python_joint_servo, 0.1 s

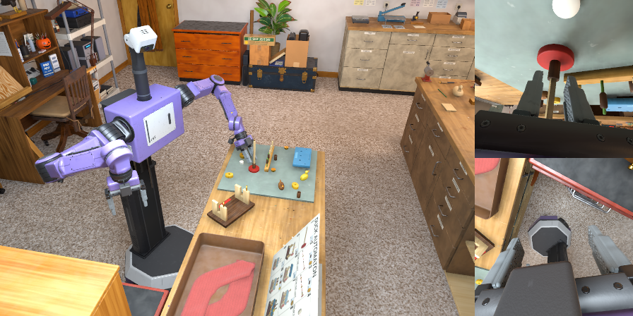R joints 145 85 59 99 -22 -147 109, 419 -482 333, 0 0 -100, -57 -82 0, 94. L joints 135 97 19 133 -121 -51 52, 449 311 72, 57 -15 -80, 26 97 0, 32. Torso joints 801. Base. Camera 1206 -1054 1130, -44 70 -56, 85 52 -1
right.servo_j([2.527, 1.477, 1.025, 1.728, -0.383, -2.565, 1.898])
right.gripper.move(0.094)
left.servo_j([2.362, 1.695, 0.330, 2.314, -2.118, -0.892, 0.915])
left.gripper.move(0.032)
torso.move(0.801)
base.move(0.000, 0.000, 0.000)

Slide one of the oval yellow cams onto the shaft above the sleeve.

right.servo_j([2.524, 1.472, 1.025, 1.721, -0.387, -2.559, 1.890])
left.servo_j([2.341, 1.896, 0.592, 2.416, -1.805, -1.161, 0.703])
left.gripper.move(0.049)
